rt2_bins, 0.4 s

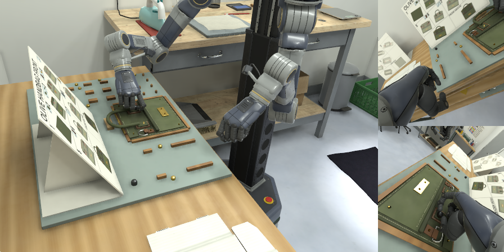R 478 -124 24, 0 -1 -100, 35 94 -1, 0, tips 8 40 106, 28 59 107, 6 45 70, -10 41 62, -22 41 56. L 418 272 75, 0 0 -100, -97 26 0, 10, tips 18 -29 107, 17 -65 108, 7 -43 74, -10 -40 66, -21 -39 60. Base. Camera 1077 736 640, -60 -58 -55, -72 70 4

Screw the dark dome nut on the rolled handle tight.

0 128 128 128 128 128 128 255 131 127 128 127 129 128 128 128 128 128 128 128 128 128 128 128 128 128 128 128 128 227 128 128 128 128 128 128 128 128 128 128 128 128 128 128 128 128 128 128
